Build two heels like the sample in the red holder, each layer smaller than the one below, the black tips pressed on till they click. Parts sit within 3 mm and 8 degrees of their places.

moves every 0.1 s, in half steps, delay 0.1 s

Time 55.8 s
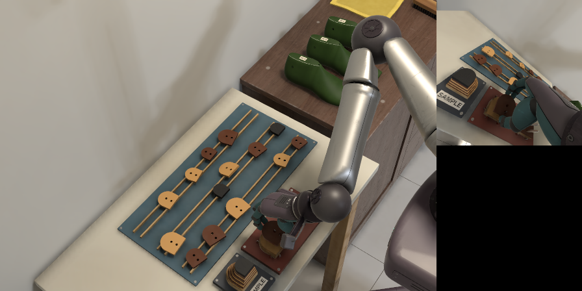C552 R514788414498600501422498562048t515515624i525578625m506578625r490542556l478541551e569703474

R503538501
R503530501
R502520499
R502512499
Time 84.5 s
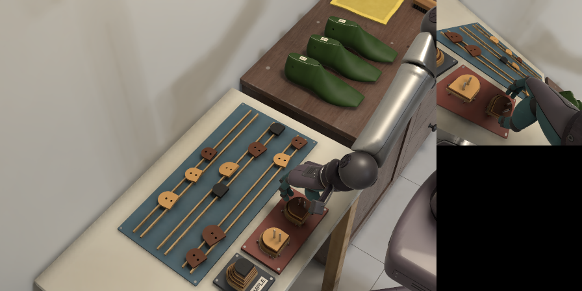C552 R531789435499600501422498563051t515514625i524580625m506579625r490543556l478542551e606702482

R422438477500510500500r500499505l500499504e410478491
R386474468500518500500r500500503l500499503e356510489
R362510462500524500500r500500502l500500502e321546477
R353528460500524500500r500500502e320556464
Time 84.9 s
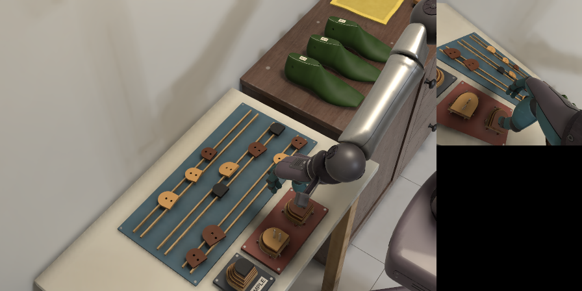C552 R521779432499600501425498567052t515513625i524580625m506580625r490541561l478540555e595698480

R352536458500524500500m500501500r500500502l501500502e333558453
R356538458501522502500r500500502e348554442
R363538460501522502500r500500502l500500502e361552433
R378536465503520501500r500500502e384546436
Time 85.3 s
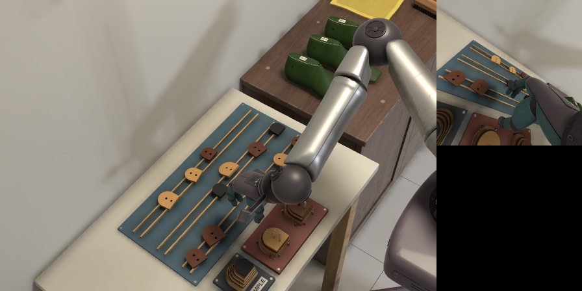C552 R497784426499600501435499576053t515513625i524580625m506581625r490541564l479540558e567706474

R411536475501514502500
R445536485501508502500l501499501
R476528494
R493516499
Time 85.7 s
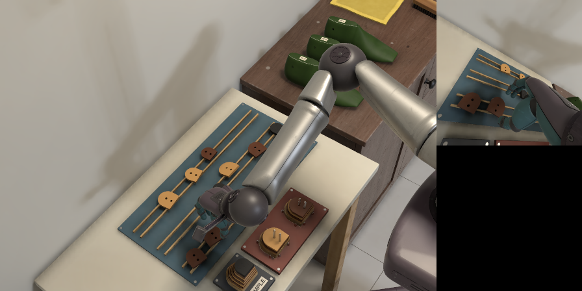C552 R480791421499600502442498582053t515513625i524580625m506581625r490541565l478539559e552713465

hold
R502500499500500500500
hold
hold
hold
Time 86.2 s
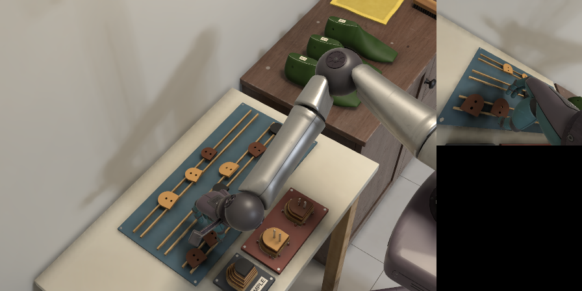C552 R479793421499600502443498582053t515513625i524580625m506581625r490541566l479539560e551714464

R503514501
R503530501
R503540501
R500536500
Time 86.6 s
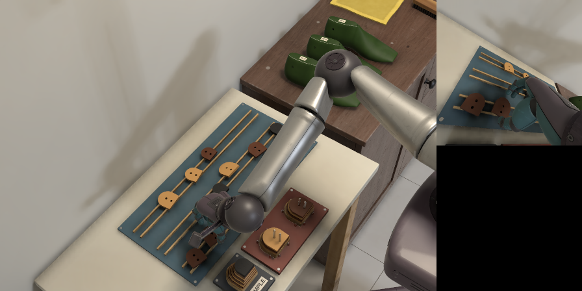C552 R479795421499600502443498582053t515513625i524580625m506581625r490541566l479539560e550715464

R502524499
R503512501
hold
R503500501
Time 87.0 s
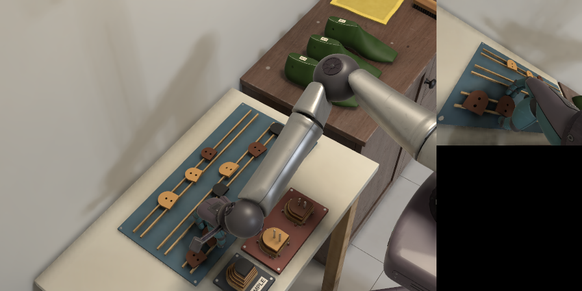C552 R478799421499600502443498582053t515513625i524580625m506581625r490541566l479539560e550717463

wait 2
Rt500505500i500495500m500495500
R504498500
Rt500505500i500495500m500495500
Rt500505500i500495500m500495500
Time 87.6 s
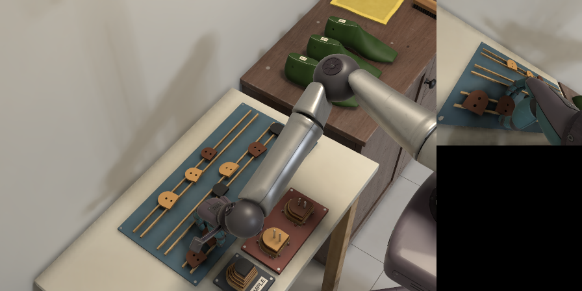C552 R479800421499600502443498582045t515516625i524576625m506577625r490541566l479539560e550718463

R504494500t500504499i499498500m500499500
R504490500t500511498i499496499m500497499r500500498l500501498
R506478500t501518497i499493499m500494498r500500497l500500497e507496506
R513466501500498500500t501517497i499492499m500492498l501500497
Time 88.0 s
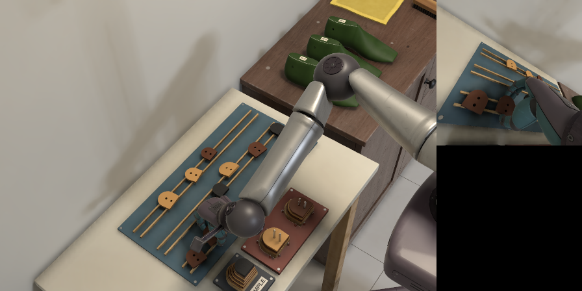C552 R479799421499600502443498582043t515517624i524575626m506576625r490541565l479539559e550717463

R539450500500490500500t501518496i499490498m500490497r500500497l501500497
R570440498500478500500r500500497
R600432497500470500500l500500498e578442549
R619430496500466500500m500491498r500500497l500500498e597442554
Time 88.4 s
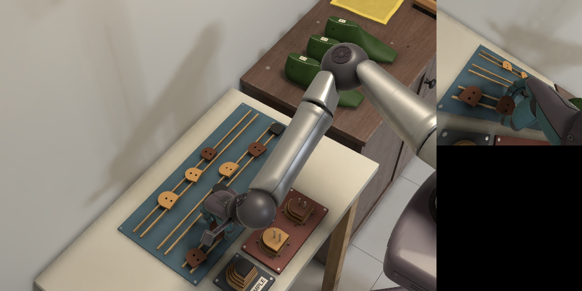C552 R485791421499600502437498578041t515518624i524574625m506575625r491540561l479539555e554713467

R620432498500466500500
R609442498500468500500r500501497l500501498
R583468497500476500500
R555494497
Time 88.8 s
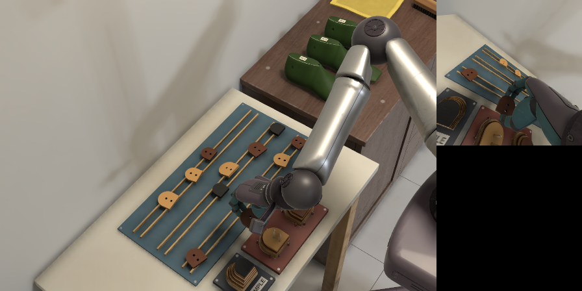C552 R503781420498600502424497565041t515518624i524574625m506575625r491541558l479540553e569704475

R530508499499494498500r499501499l500501499
hold
hold
Rr500501499l500501499
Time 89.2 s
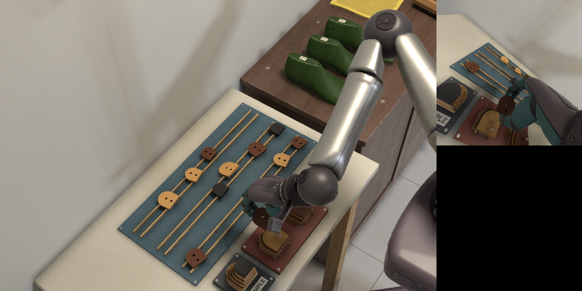C552 R508782420499600501421498562041t515518624i524574625m506575625r490542557l478541551e575701476

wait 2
R514498486e496508501
R526500473500498500500
R535500463
R536502462
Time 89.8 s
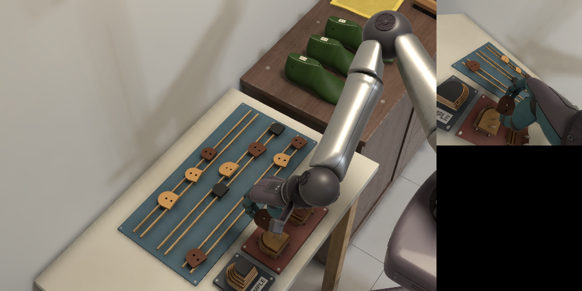C552 R510782419499600501421498562041t515518624i524574625m506575625r490543556l478542551e575702476

R528504472
R519508482
R510510492
R506510498
